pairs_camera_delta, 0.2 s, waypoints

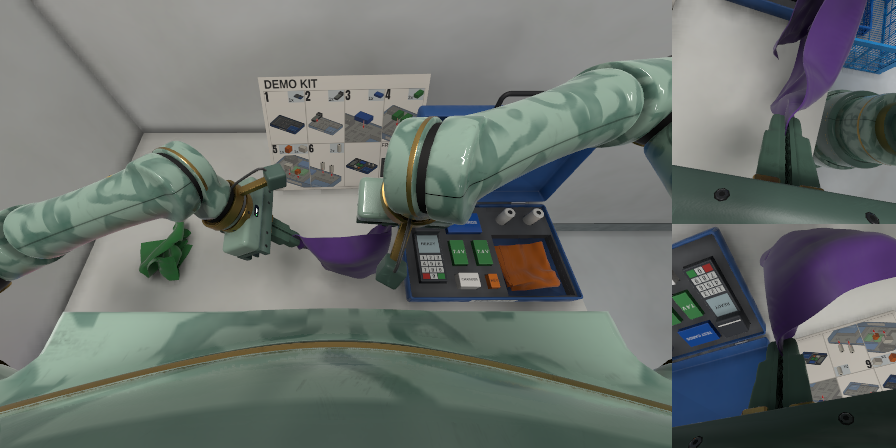R 85 -8 411, 3 17 99, -100 -7 4, 2. L -79 26 468, 51 36 78, 6 89 -45, 2. Base. Head 0 63. Camera 671, 0 -45 -89

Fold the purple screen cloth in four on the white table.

R: position x=+1 y=+3 z=+2 rotation rx=+0.5 ry=+4.3 rz=+8.5 grip=+2 | L: position x=-8 y=-2 z=-6 rotation rx=-0.1 ry=-2.7 rz=+2.4 grip=-2 | base forward=+0 left=+0 turn_left=+0.0
